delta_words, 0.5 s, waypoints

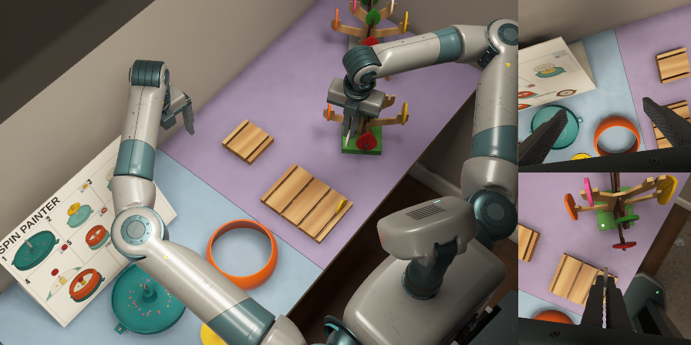R 196 1388 952, -1 100 -1, 92 1 -39, 5. L -259 1329 881, 0 100 0, 75 0 67, 128. Camera 1636, -2 86 51, 100 3 0

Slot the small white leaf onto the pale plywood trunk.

R right 94 up 76 away 108 ccw 13 tipright 1 close 5 L right 0
